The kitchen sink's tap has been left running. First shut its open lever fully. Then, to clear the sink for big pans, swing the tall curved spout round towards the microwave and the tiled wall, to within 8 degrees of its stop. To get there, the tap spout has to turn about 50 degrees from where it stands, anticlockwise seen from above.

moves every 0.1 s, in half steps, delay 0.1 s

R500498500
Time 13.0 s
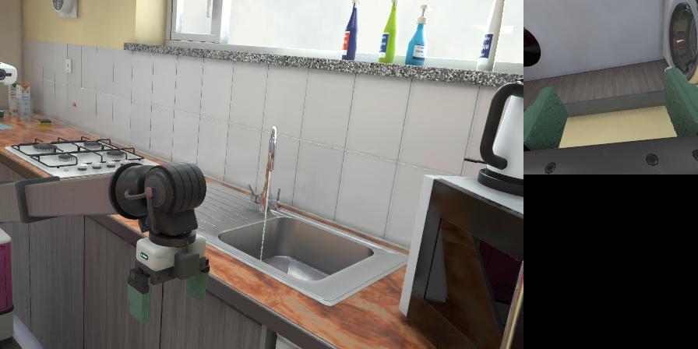C513 R475592409500600500568500573094e456551424

R497498516500496498500
R495498544500492496500
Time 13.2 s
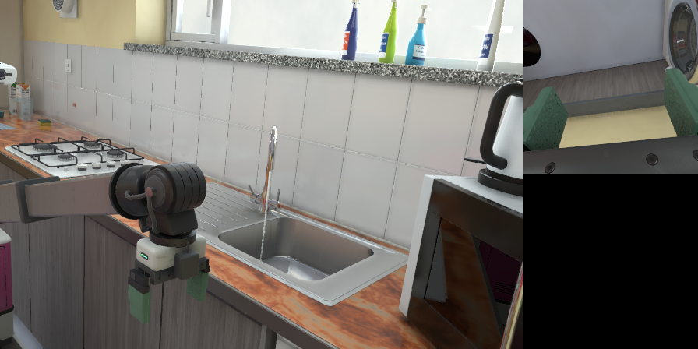C513 R475592409500600500568500573094e456551424

R493498575500486494500
R492498597499482492500
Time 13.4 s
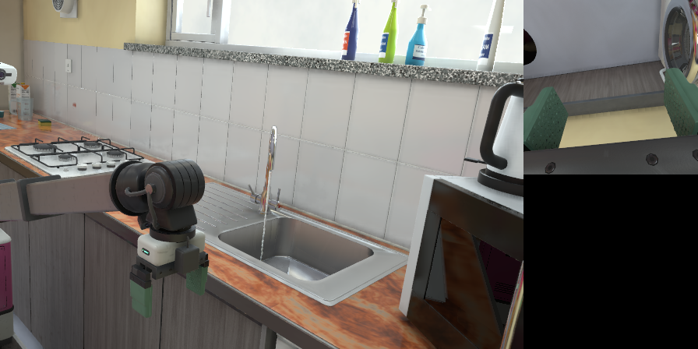C513 R474592415502600500566499576094e455551428

R491498609499480490500
R489498613499478490500
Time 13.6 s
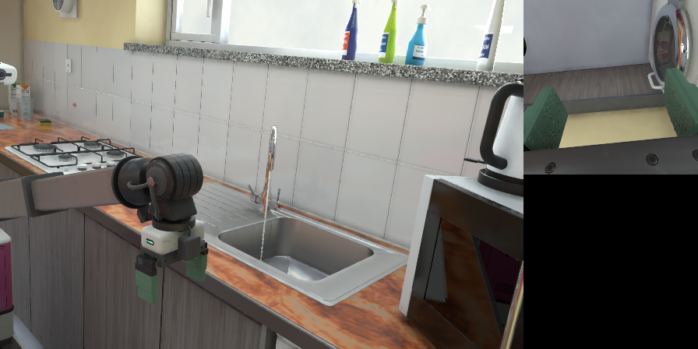C513 R473592426505600500560498580094e452552437

R491498615499478492500
R491498613499478492500
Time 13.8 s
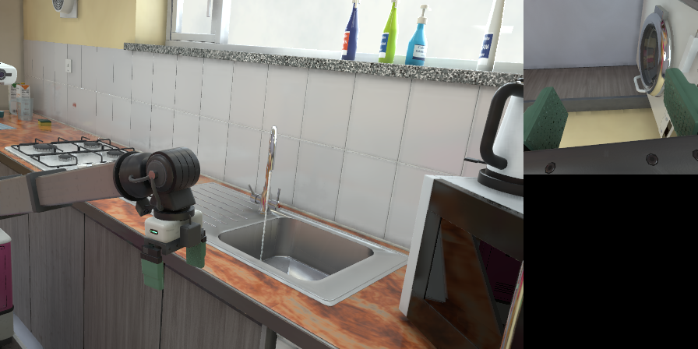C513 R472592438508600500553496585094e449552448

R491496611501478490500
R491498611501478490500
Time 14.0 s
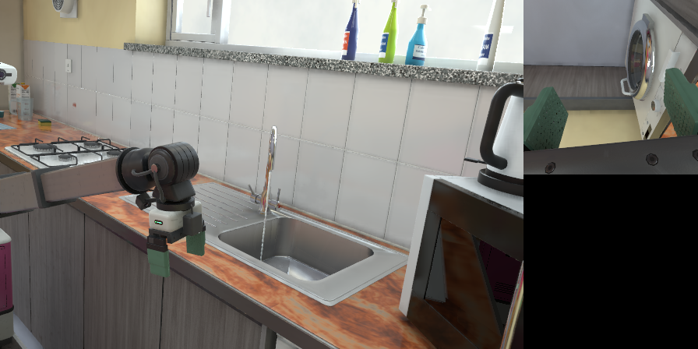C513 R471592450511599500546495589094e446552459

R493498613499480490500
R493498613499480490500
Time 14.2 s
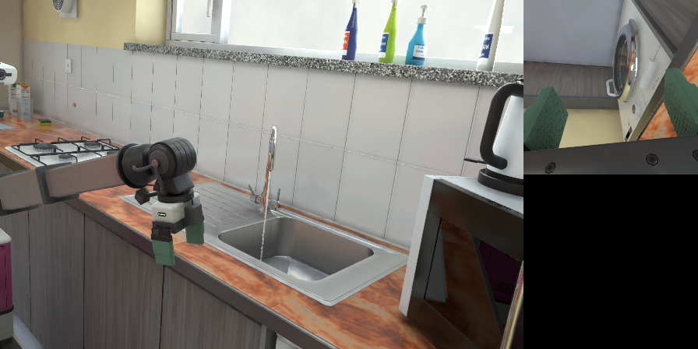C513 R471592462515599501539493592094e443553470

R493498611501478490500
R493498613501478492500
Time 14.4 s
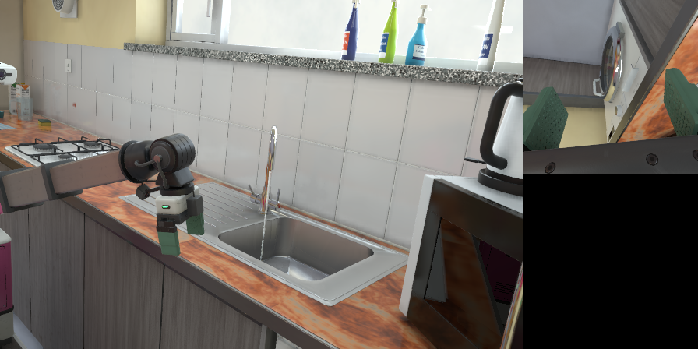C513 R470592474518598502531492595094e441553481

R493498613499478492500
R493498613499478490500
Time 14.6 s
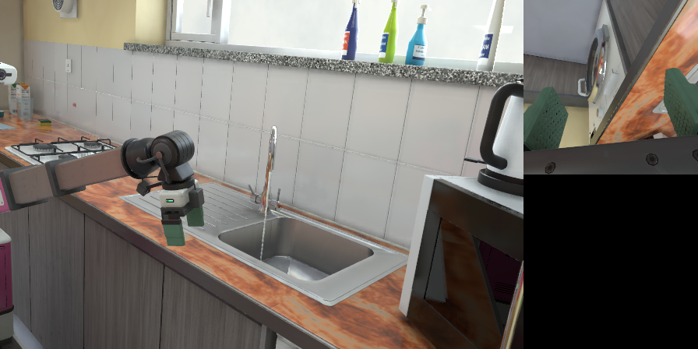C513 R469592486521598504523491597094e438554491

R493500613501478490500
R495500613501480490500
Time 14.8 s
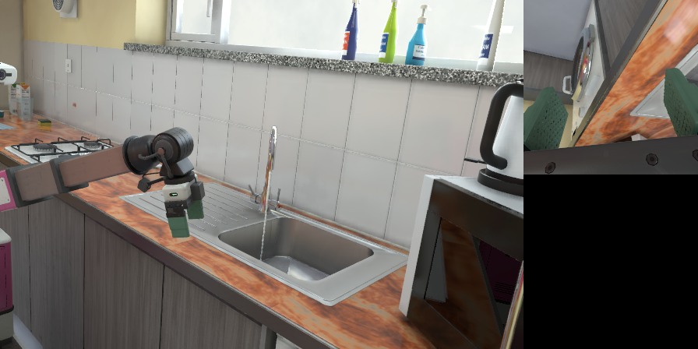C513 R469592498524597505515491598094e436554502

R495498611501480490500
R495498613499478490500
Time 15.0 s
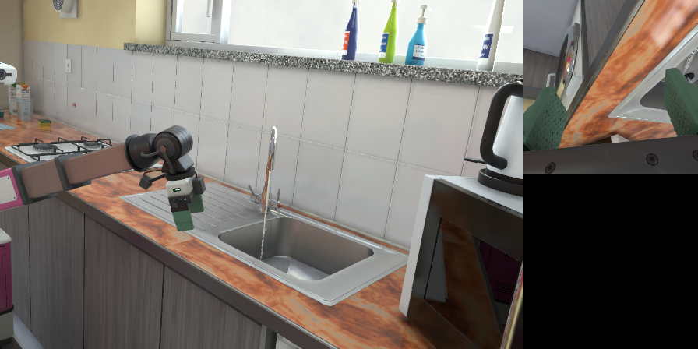C513 R468592510527596507508491599094e433555512

R497498612499478490500
R499500612499478490500
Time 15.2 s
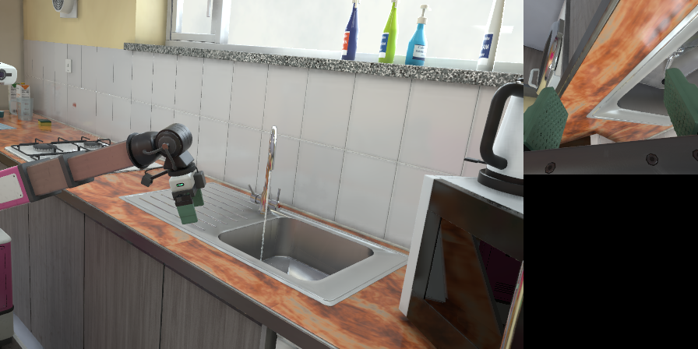C513 R468592523530595509499491600094e431556522

R499500612501478492500
R499500612501478492500
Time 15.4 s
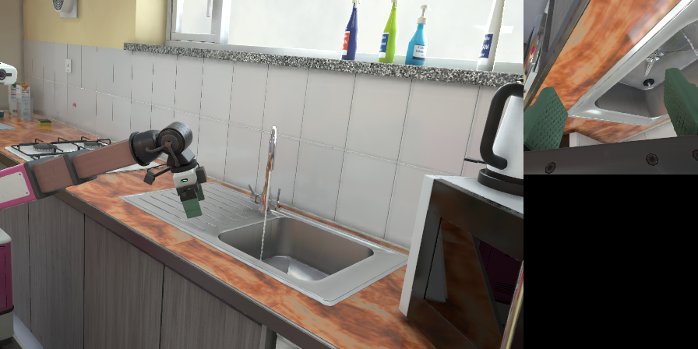C513 R468592535532594511491492599094e430556531

R499500612501478490500
R501500612499478490500
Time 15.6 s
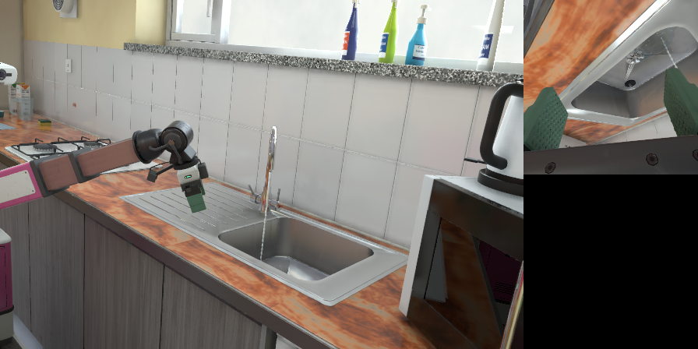C513 R468593547534593514483492598094e429557541

R503500612499480490500
R505502612501480492500
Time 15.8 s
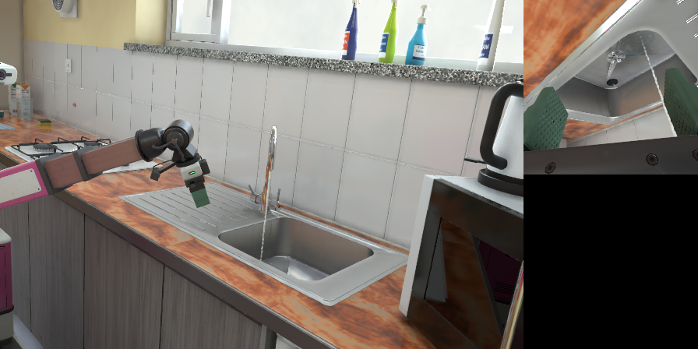C513 R468593559536592516475493596094e427558551

R505502612501478492500
R507502612501478490500
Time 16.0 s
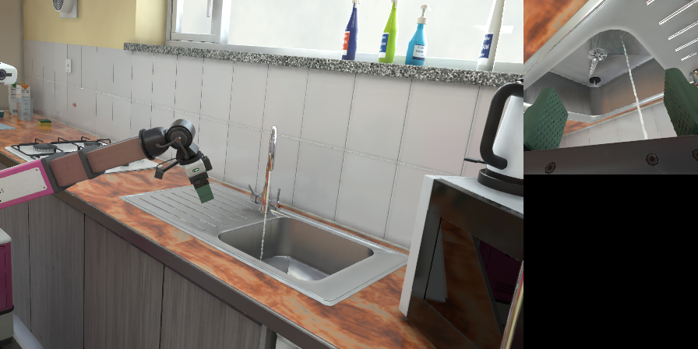C513 R469593571538591519467494594094e427559560

R511502610501478490500
R515504609501478490500
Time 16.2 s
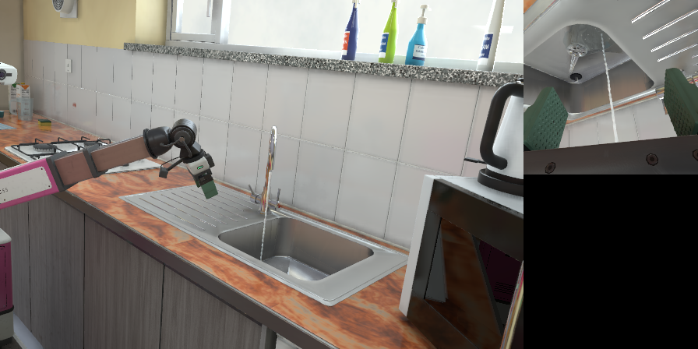C513 R470594583540589522460495591094e427560569

R521504609499478490500
R527506605499480490500
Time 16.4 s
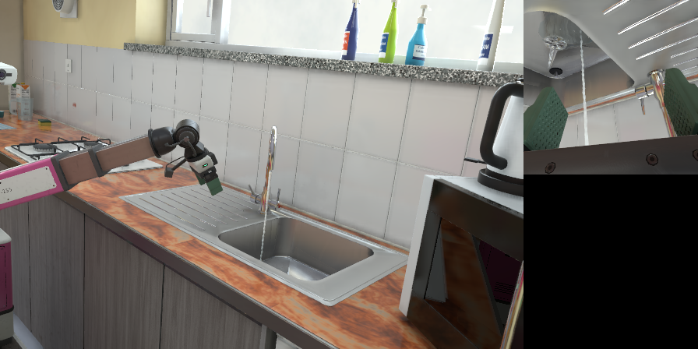C513 R471595595541588525452497588094e428561578

R527508586501482492500
R524506561502486494500
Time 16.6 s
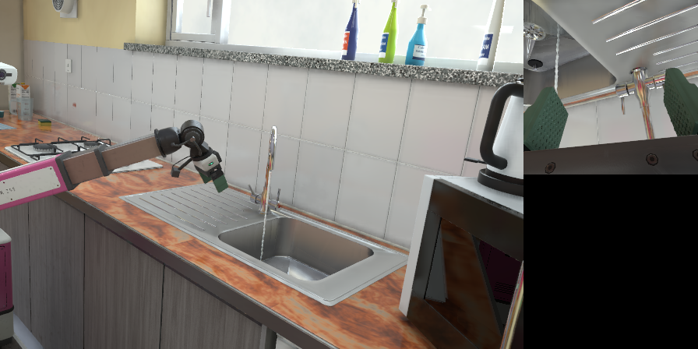C513 R475596606542587527446499584094e430562587

R516502533
hold
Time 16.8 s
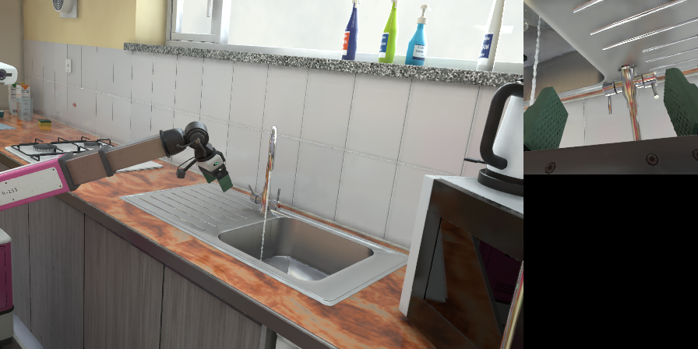C513 R477597612542586530442500582094e433564592

hold
R500498496
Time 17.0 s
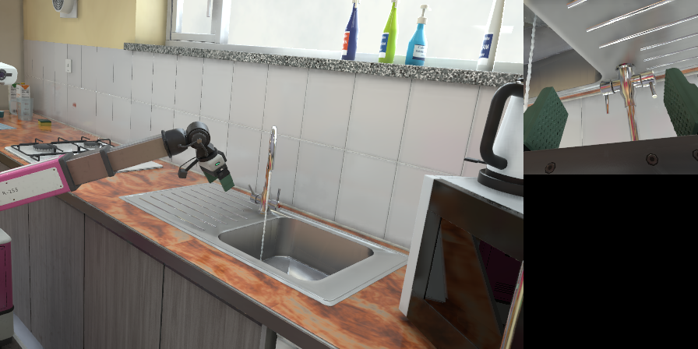C513 R477597612542586530442500582094e434564594

R500498498
R500496498500498500500
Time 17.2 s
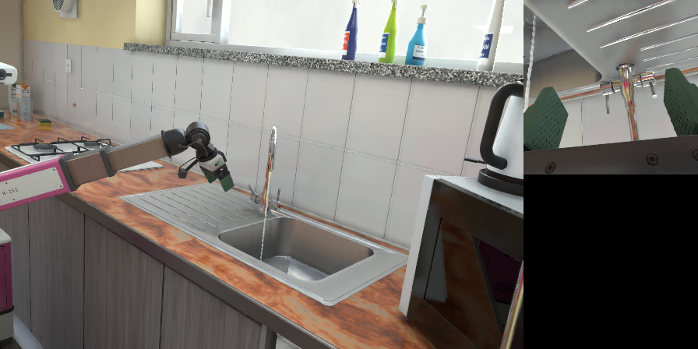C513 R478597612542586530442500582094e434564594

R500494496
R500496496500500500500
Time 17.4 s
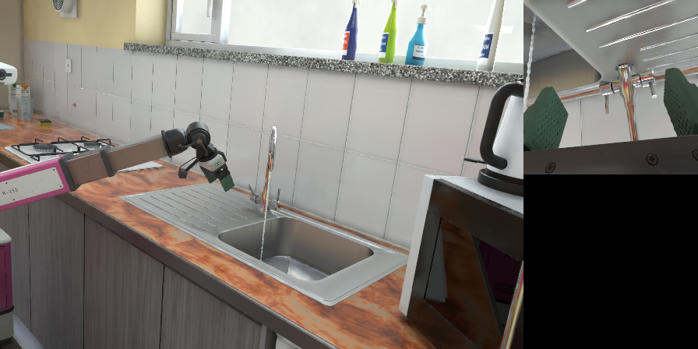C513 R478597612542586530442500581094e434564594

R498496496
hold
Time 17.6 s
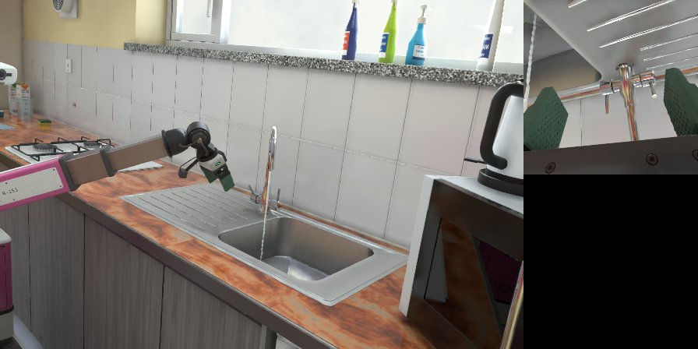C513 R478596612542586530442500581094e434564594

hold
R507508512502500498460
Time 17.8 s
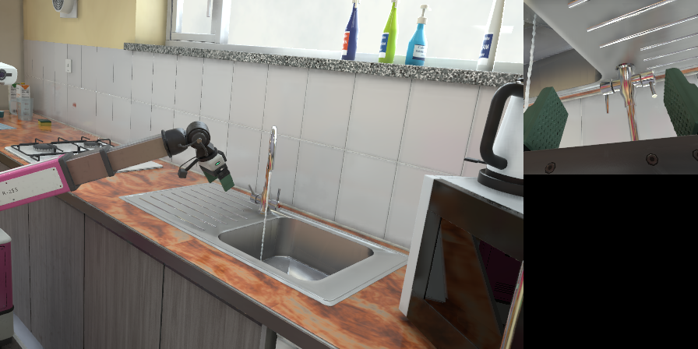C513 R477596612542586530442500581094e434564594

R516518527506500494460
R520526539507500492460
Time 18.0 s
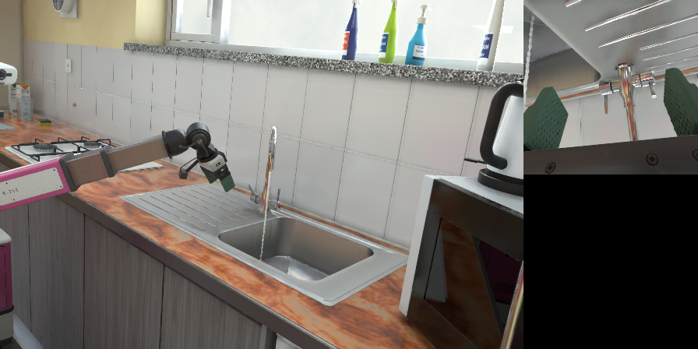C513 R478598614543585531442500581080e434564594

R523530545507498490460
R525532549507498490460
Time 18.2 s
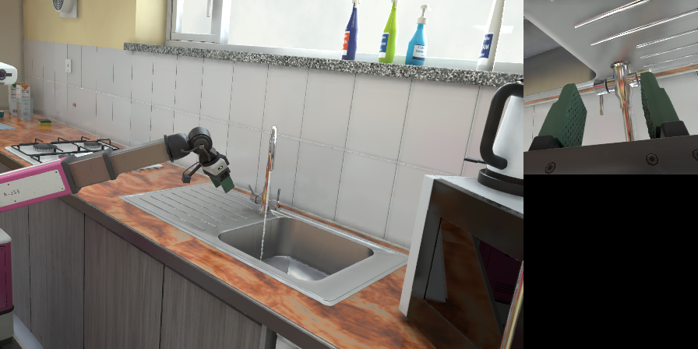C513 R481601619546583533442500581054e435568597

R527530548507500490460
R527530550507500490475
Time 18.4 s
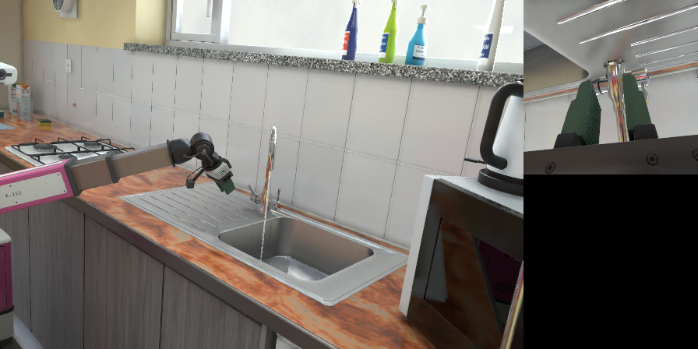C513 R484605624549580535441500581014e436572601

R527528552509498489500
R529528550509498489500
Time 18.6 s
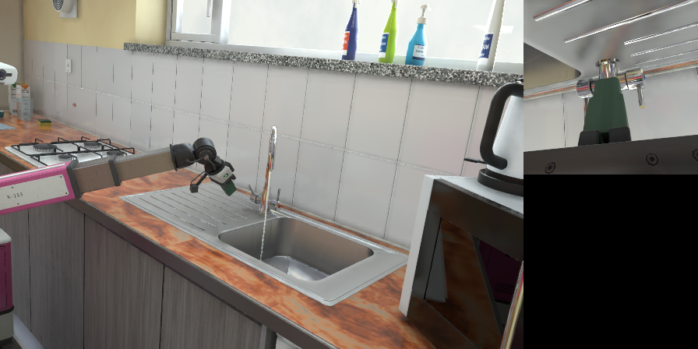C513 R487608630552577537441500581000e438576605

R529524550507500490500
R531520552505500492500
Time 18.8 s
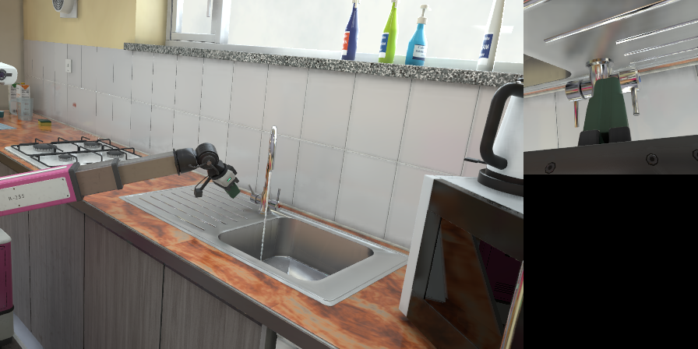C513 R490611635554574540441500580000e439581608

R531514550506500494500
R529502540
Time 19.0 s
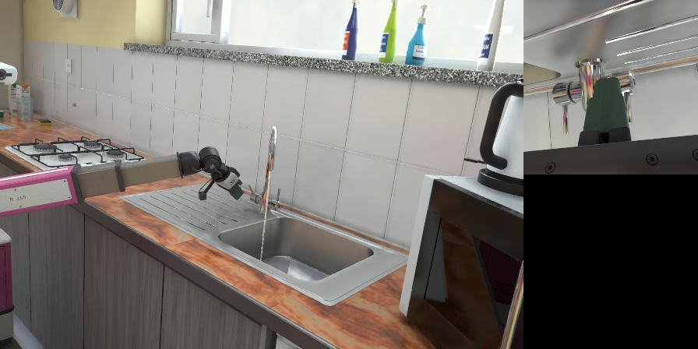C513 R494614641556572541441500581000e442584613

R522494531
R517486521
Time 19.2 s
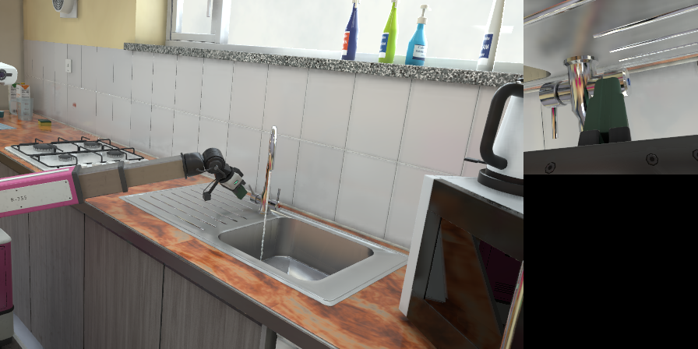C513 R497614645557571542441500581000e444585617

R515480515
R515480513
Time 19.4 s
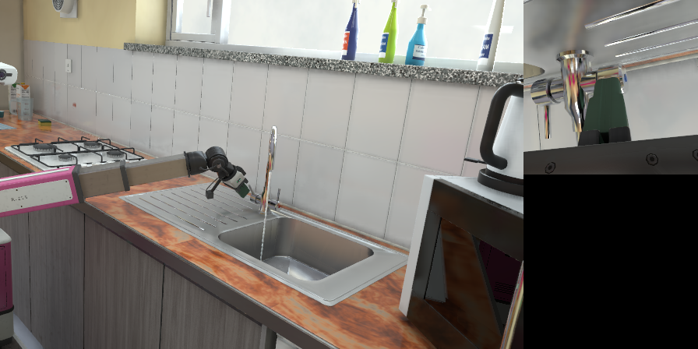C513 R498613648557571542441500581000e446584619

R515482515
R517486517
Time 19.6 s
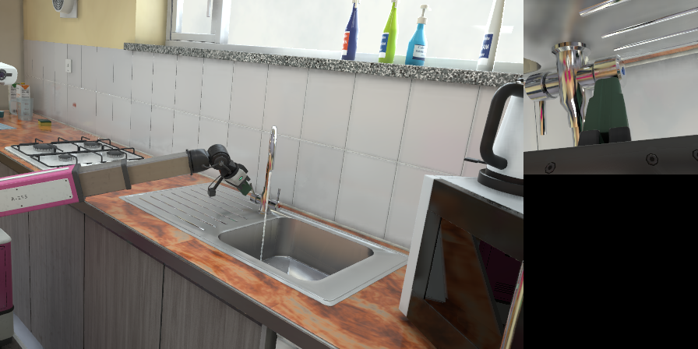C513 R500611649557571542441500581000e448583621

R517488519
R517492517
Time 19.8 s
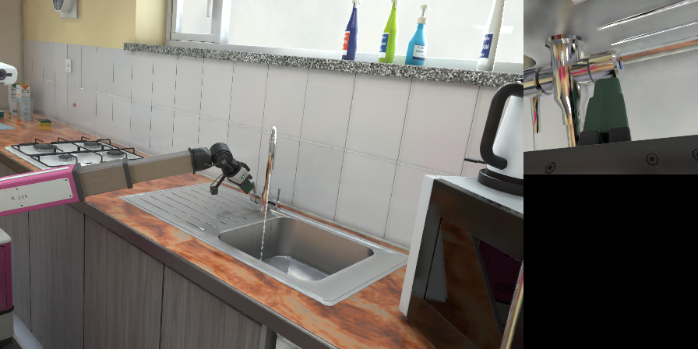C513 R502610651557571542441500581000e450582622

R513494513
R508496505
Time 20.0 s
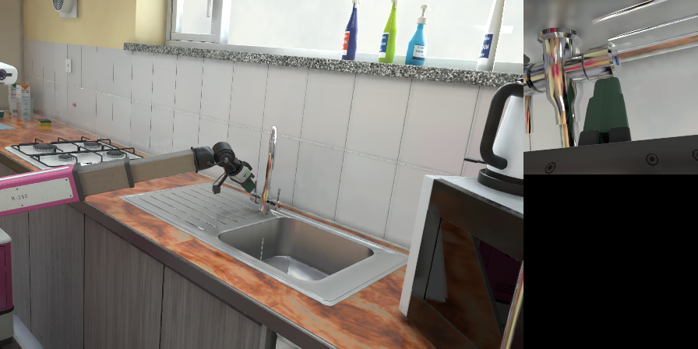C513 R503609653557571542441500581000e452581624

hold
R506496504
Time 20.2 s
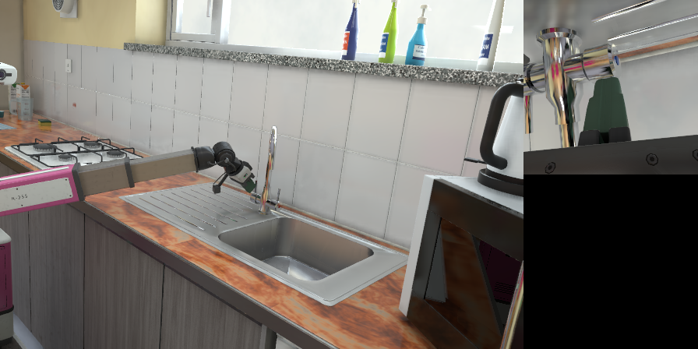C513 R503609653557571542441500581000e452581625

hold
hold
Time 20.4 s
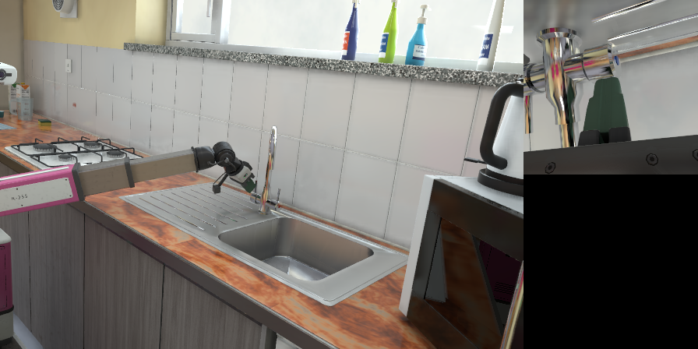C513 R503609653557571542441500581000e452581625

R493486488502502496500
R480472473504506494500
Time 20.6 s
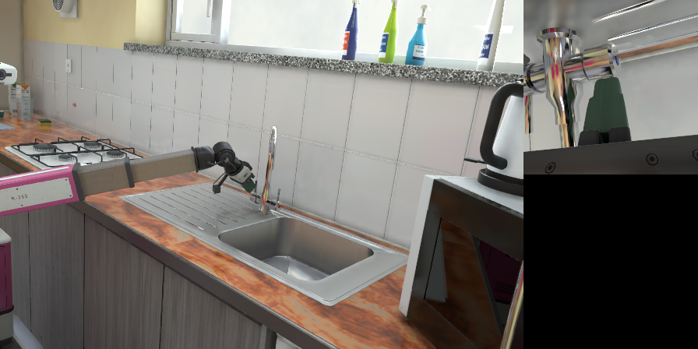C513 R503609653557571542441500581000e452581625

R469452450505510492500
R466434438505512488500
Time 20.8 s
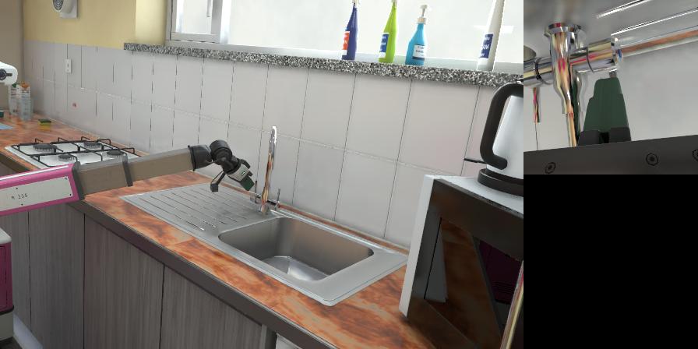C513 R501606650560569541443500582000e449579623

R472418436505514486500
R482408435507514488500
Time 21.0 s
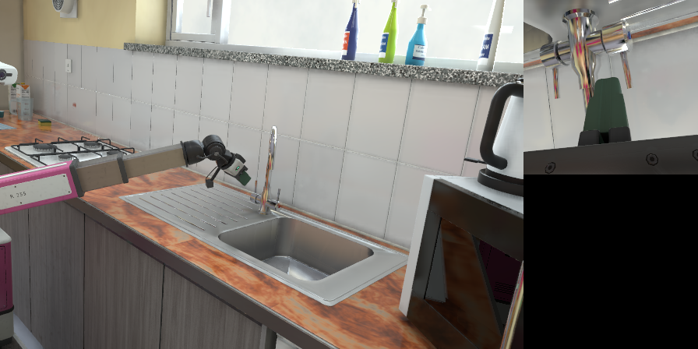C513 R497599643565565539447501585000e444575618

R492402438507516488500
R498400442507516486500
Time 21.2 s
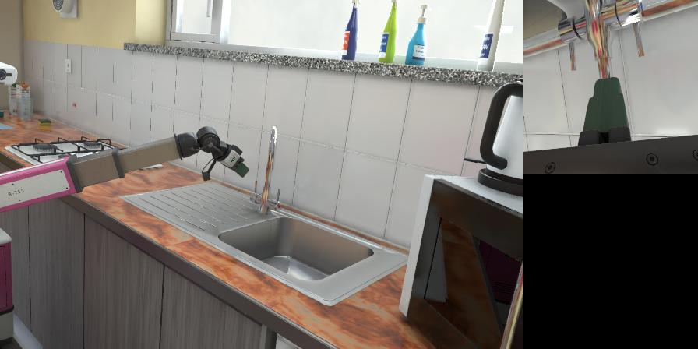C513 R496589636570561538452501588000e439569613

R506398443507516486500
R513398445507516488500
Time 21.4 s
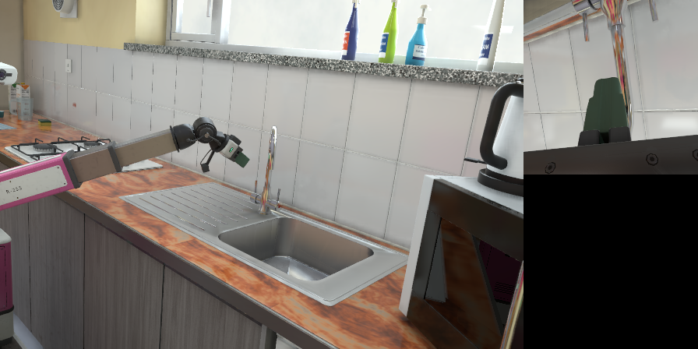C513 R496578630575556535457501590000e437562609

R521398449505516488500
R529398450505514486500
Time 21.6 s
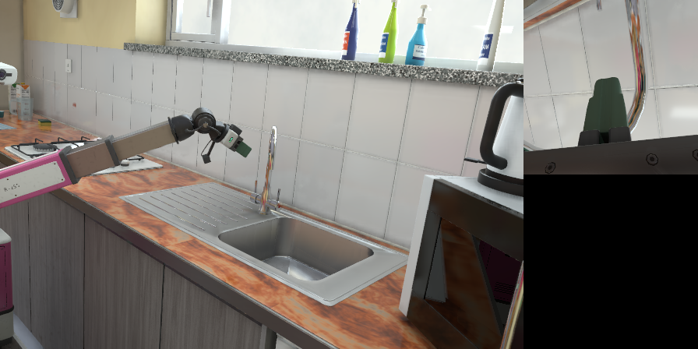C513 R497568625579552532462501593000e436554605

R539404455505514486500
R548414461505514488500
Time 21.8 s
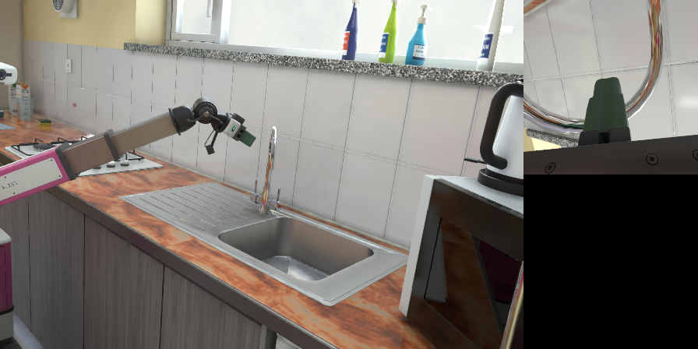C513 R501557620583548528467501594000e437547602

R550436473505512492500
R549460483504506494500
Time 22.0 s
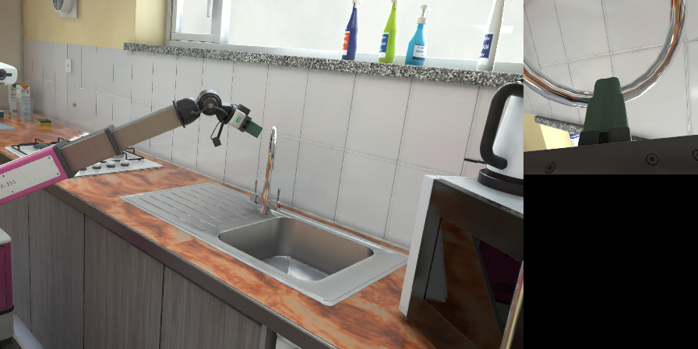C513 R506549616586544525472501596000e441540600

R542482491
R534494494
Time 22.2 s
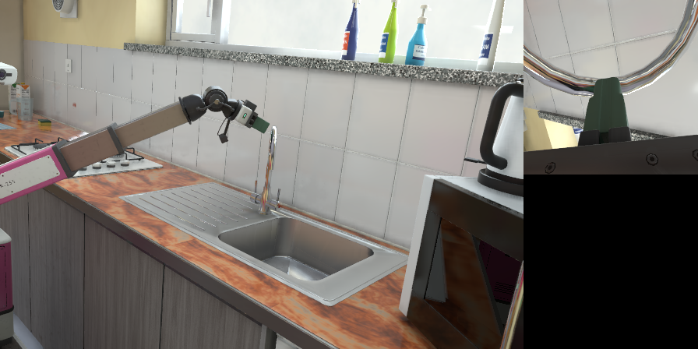C513 R511546615587542524473500596000e445537599

R532498498500492500500
R536498500500482500500
